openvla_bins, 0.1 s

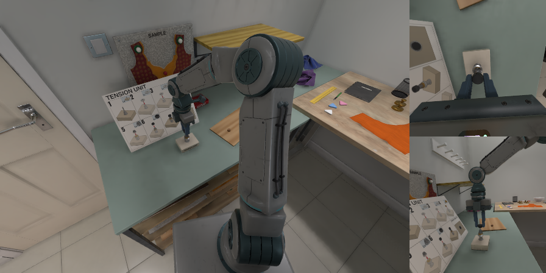R -88 -30 745, 0 67 74, 51 64 -58, 23. Base. Camera 641, 0 -67 -75

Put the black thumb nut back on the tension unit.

128 129 129 128 128 128 48 128 128 128
